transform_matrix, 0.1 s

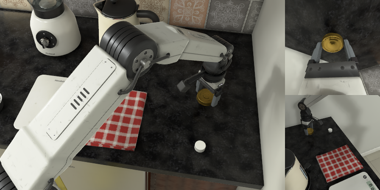R 670 63 956, 0 0 -100, 0 100 0, 58. Camera 181 -293 1681, 36 51 -78, 82 -58 -1
matrix: -1.000 -0.001 -0.002 0.670 -0.001 1.000 -0.003 0.063 0.002 -0.003 -1.000 0.956; gripper: 0.058

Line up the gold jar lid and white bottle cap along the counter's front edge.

matrix: -1.000 -0.001 -0.002 0.640 -0.001 1.000 -0.003 0.053 0.002 -0.003 -1.000 0.956; gripper: 0.048
